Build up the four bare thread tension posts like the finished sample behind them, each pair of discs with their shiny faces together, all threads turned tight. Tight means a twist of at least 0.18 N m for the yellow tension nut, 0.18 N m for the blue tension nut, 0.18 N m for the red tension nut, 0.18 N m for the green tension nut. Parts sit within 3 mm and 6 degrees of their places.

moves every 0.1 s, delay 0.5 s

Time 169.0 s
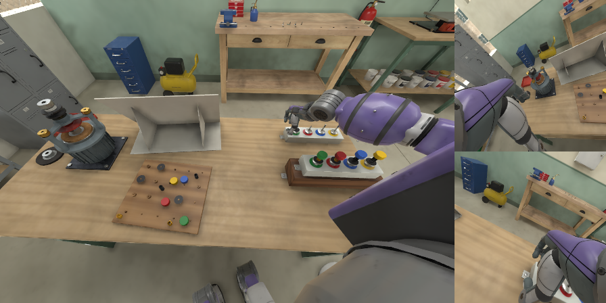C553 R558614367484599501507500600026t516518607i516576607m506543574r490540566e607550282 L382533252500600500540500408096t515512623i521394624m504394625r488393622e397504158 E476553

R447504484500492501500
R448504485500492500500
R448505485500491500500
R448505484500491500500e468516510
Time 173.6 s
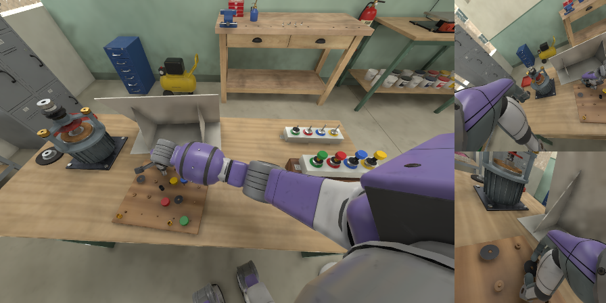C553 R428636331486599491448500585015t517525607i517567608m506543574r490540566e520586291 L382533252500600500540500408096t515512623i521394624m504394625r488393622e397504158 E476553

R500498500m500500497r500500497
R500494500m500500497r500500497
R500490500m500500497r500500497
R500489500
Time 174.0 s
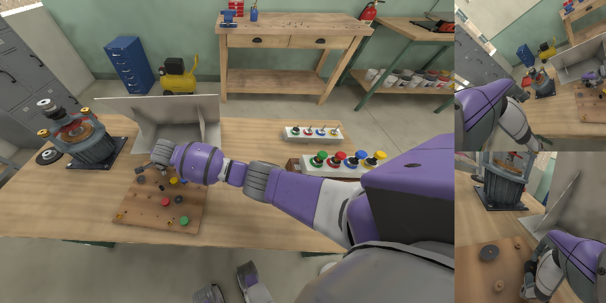C553 R428636331486599491448500585014t517526606i517566608m506543573r490541565e520586291 L382533252500600500540500408096t515512623i521394624m504394625r488393622e397504158 E476553

R500491500m500500497r500501498
R499492500
R499494500
R500496500m500501499r499501499
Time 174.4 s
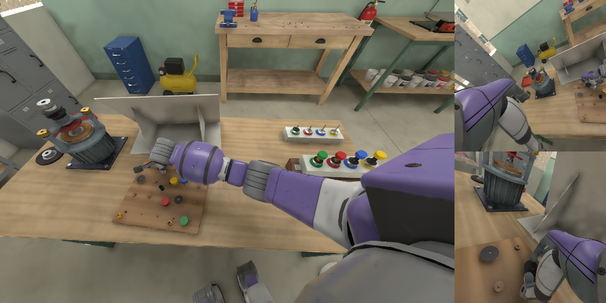C553 R428634331486599491448500585014t517526607i517566608m506543569r490540561e520586291 L382533252500600500540500408096t515512623i521394624m504394625r488393622e397504158 E476553

hold
hold
hold
R503495501
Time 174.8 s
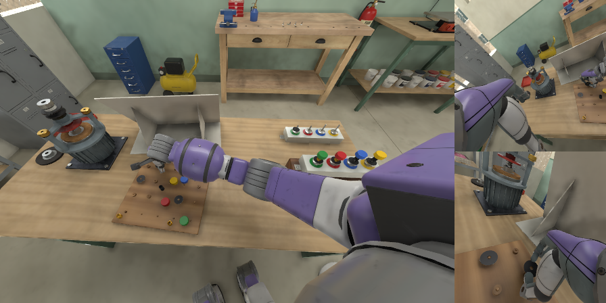C553 R428630331486599491448500585014t517526607i517566608m506544565r490541558e520585292 L382533252500600500540500408096t515512623i521394624m504394625r488393622e397504158 E476553

R508490503
R521488507
R535490511e533501509
R545493514500502500500e542502508
R551495515500505500500e545502505
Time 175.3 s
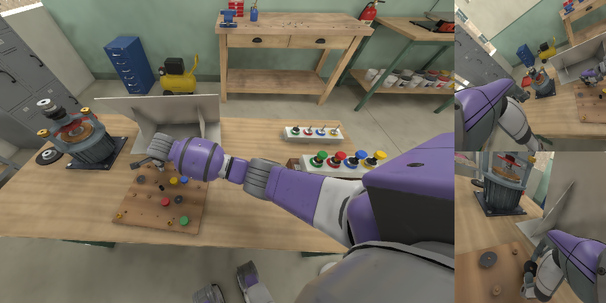C553 R428630331486599491448500585014t517526607i517566608m506544565r489542558e520585292 L382533252500600500540500408096t515512623i521394624m504394625r488393622e397504158 E476553

R552495515500507500500e544502502
R552494516500508500500e542500500
R554495517499510500500e542498498
R551495516499510500500e539496497
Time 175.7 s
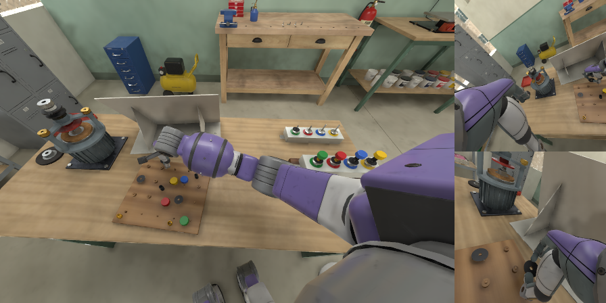C553 R436625334486599491448500585014t517526607i517566608m506544565r489542558e528585295 L382533252500600500540500408096t515512623i521394624m504394625r488393622e397504158 E476553

R551496516500510499500e538494496
R551496515500510499500e537492495
R553495516500510500500e538490494
R552495516500510500500e537488493
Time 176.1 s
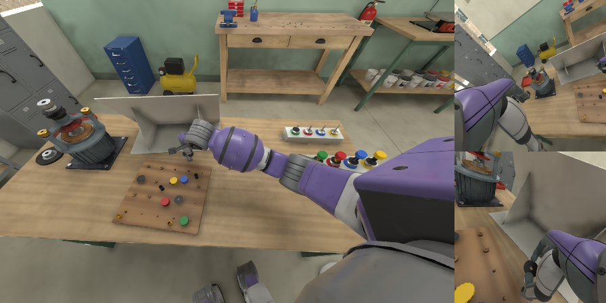C553 R459623341485599493456500590014t517526607i517566608m506544565r489542558e548586296 L382533252500600500540500408096t515512623i521394624m504394625r488393622e397504158 E476553

R553495516500510500500
R553495516500510500500
R552496516500510499500
R551495516500510499500
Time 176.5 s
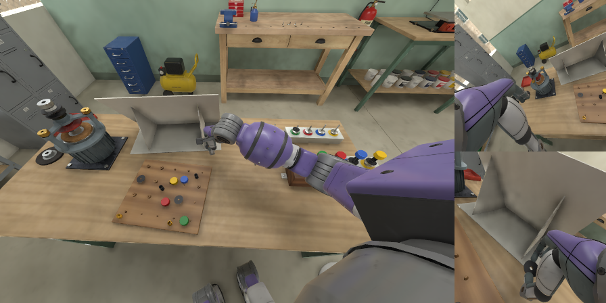C553 R481621347484599495470500595014t517526607i517566608m506544565r489542558e564584294 L382533252500600500540500408096t515512623i521394624m504394625r488393622e397504158 E476553

R551495516500510500500
R552495516500510500500e528478493
R553496516500510500500e527476493
R553496515500510499500
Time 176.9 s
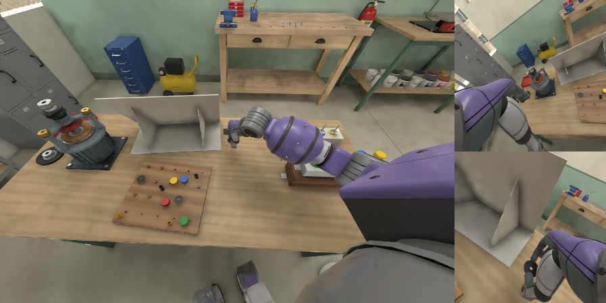C553 R504619354483598498485500599014t517526607i517566608m506544565r489542558e580578290 L382533252500600500540500408096t515512623i521394624m504394625r488393622e397504158 E476553

R552496514500510499500
R552497514500510500500
R552497513500510500500
R554497513500510500500
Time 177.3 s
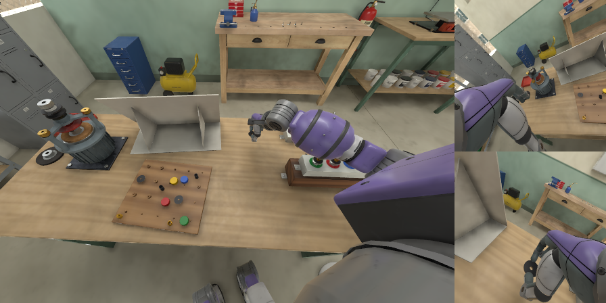C553 R526617361483599500499500600014t517526607i517566608m506544565r489542558e592570286 L382533252500600500540500408096t515512623i521394624m504394625r488393622e397504158 E476553

R553498513500509500500
R554498513500508499500
R554499511500506499500e510476498
R552500510500504500500e508477499
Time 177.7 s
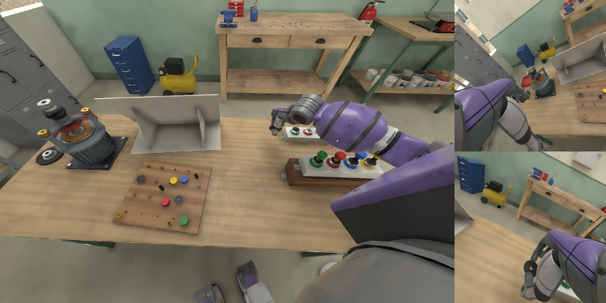C553 R549615367483599503514500599014t517526607i517566608m506544565r489542558e602560283 L382533252500600500540500408096t515512623i521394624m504394625r488393622e397504158 E476553

R545504509
R534508506
R521512503
R509512502
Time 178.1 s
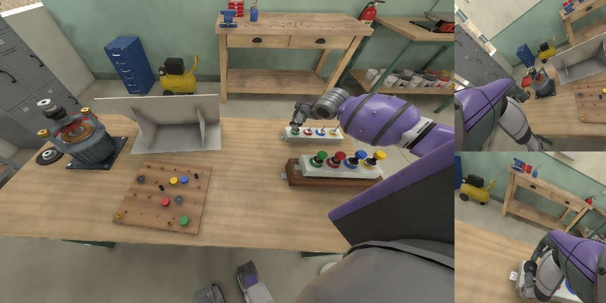C553 R572614372484599505527500596014t517526607i517566608m506544565r489542558e607551280 L382533252500600500540500408096t515512623i521394624m504394625r488393622e397504158 E476553

R502509501
R500503500
hold
hold
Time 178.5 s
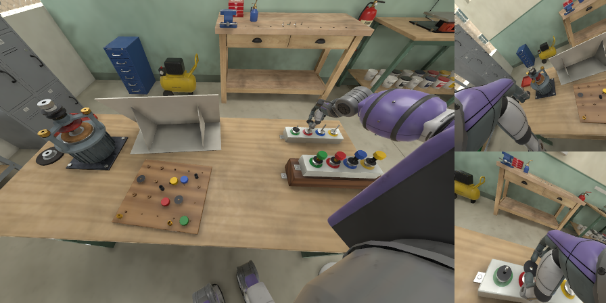C553 R591616376484599505531500595014t517526607i517566608m506544565r489542558e609545280 L382533252500600500540500408096t515512623i521394624m504394625r488393622e397504158 E476553

R500500500
R500501500
R500502500
R500503500
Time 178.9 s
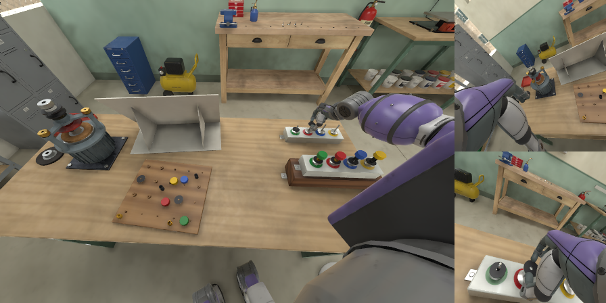C553 R594619376484599505531500595014t517526607i517566608m506544565r489542558e609548280 L382533252500600500540500408096t515512623i521394624m504394625r488393622e397504158 E476553

R500503500
R500503500
R500503500
R500503500
R500503500
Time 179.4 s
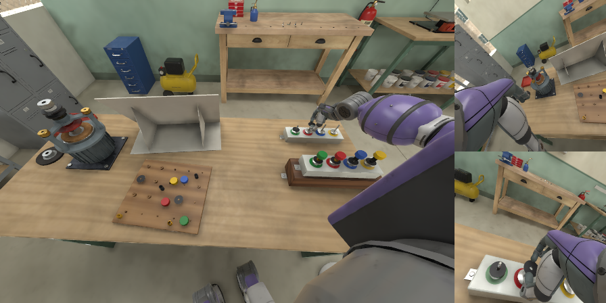C553 R594620376484599505531500595014t517526607i517566608m506544565r489542558e608549280 L382533252500600500540500408096t515512623i521394624m504394625r488393622e397504158 E476553

R500504500
R500505500
R500505500
R500505500
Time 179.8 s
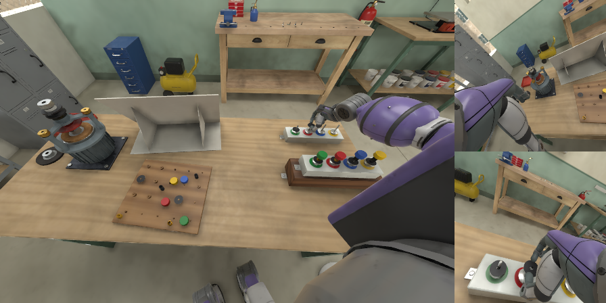C553 R594621376484599505531500595014t517526607i517566608m506544565r489542558e608550280 L382533252500600500540500408096t515512623i521394624m504394625r488393622e397504158 E476553

R500506500
R500506500
R500506500
R500506500
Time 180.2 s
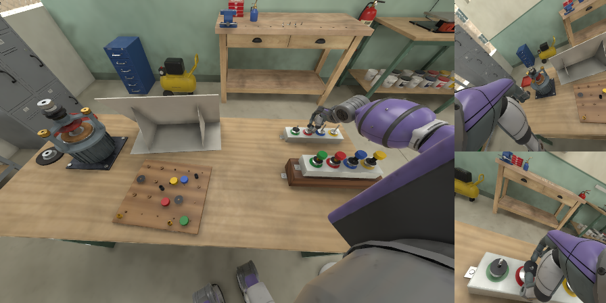C553 R594623376484599505531500595014t517526607i517566608m506544565r489542558e608551280 L382533252500600500540500408096t515512623i521394624m504394625r488393622e397504158 E476553

R500505500
R500503500
R500502500
hold
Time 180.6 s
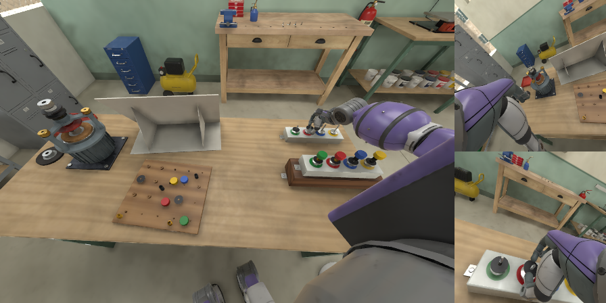C553 R594625376484599505531500595014t517526607i517566608m506544565r489542558e607553280 L382533252500600500540500408096t515512623i521394624m504394625r488393622e397504158 E476553

R500501500
Rt499503498
hold
hold
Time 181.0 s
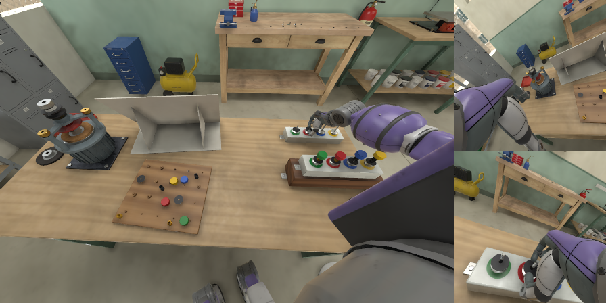C553 R594627376484599505531500595014t517526607i517566608m506544565r489542558e606555280 L382533252500600500540500408096t515512623i521394624m504394625r488393622e397504158 E476553

Rt500502499i501498499
Rt501500500i500499500
Rt500499500i500501500
Rt500498500i500502500
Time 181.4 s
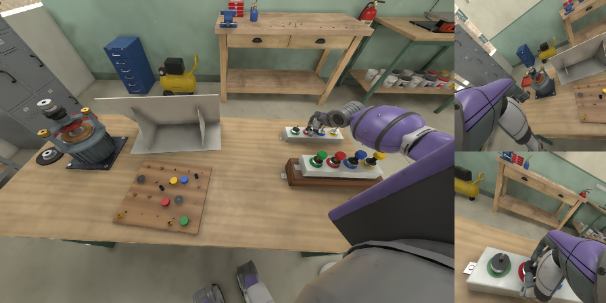C553 R594628376484599505531500595014t517526607i517566608m506544565r489542558e606555280 L382533252500600500540500408096t515512623i521394624m504394625r488393622e397504158 E476553

Rt500497500i500503500
Rt499496500i499504500m500500501r500500501
Rt499494500i499507500m500499505r500499504
Rm500499507r500499505
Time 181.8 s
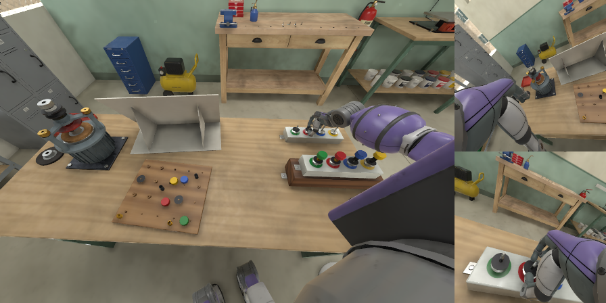C553 R594628376484599505531500595014t517526607i518567608m506544565r489542558e606555280 L382533252500600500540500408096t515512623i521394624m504394625r488393622e397504158 E476553

Rm500500506r501499505
Ri500501499m500500504r501499504
R500496500m500500503r500499503
R500490500
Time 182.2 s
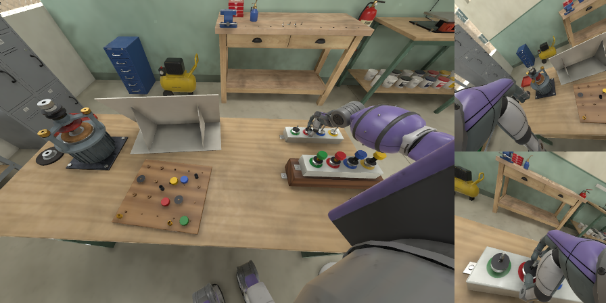C553 R594628376484599505531500595019t517523607i517570608m506544565r489542558e606555280 L382533252500600500540500408096t515512623i521394624m504394625r488393622e397504158 E476553

R499481500r500500501
R498472500
R493471499
R485480497
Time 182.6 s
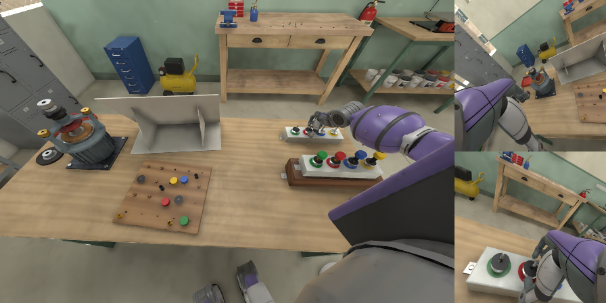C553 R594628376484599505531500595026t516519607i516575608m506544572r490540564e606555280 L382533252500600500540500408096t515512623i521394624m504394625r488393622e397504158 E476553

R473490494
R461496492500499500500
R452499490500497500500
R448500489500495500500
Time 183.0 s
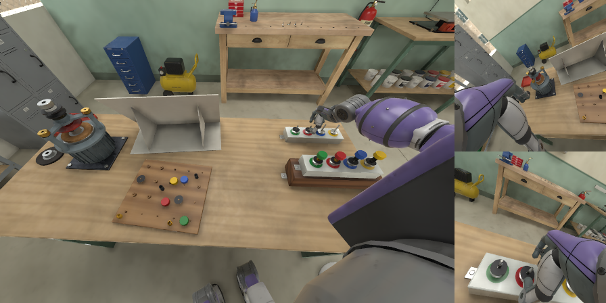C553 R593620376484599505531500595026t516519607i517575607m506543574r490540566e608549280 L382533252500600500540500408096t515512623i521394624m504394625r488393622e397504158 E476553

R447501488500493500500
R446502486500492501500
R447502485500491501500
R447502485499491500500e485520507
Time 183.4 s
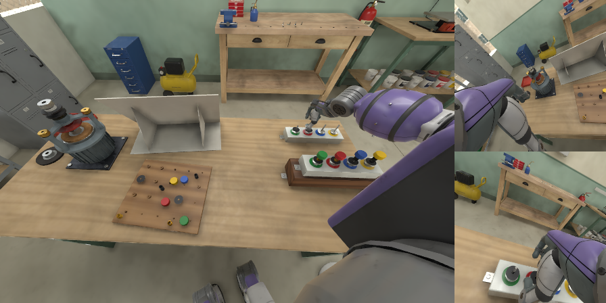C553 R582614374484599505530500595026t516519607i517575607m506543574r490540566e609547280 L382533252500600500540500408096t515512623i521394624m504394625r488393622e397504158 E476553

R448502485499491500500e483520509
R448503484500491500500
R448504482500491500500
R448503482500491501500
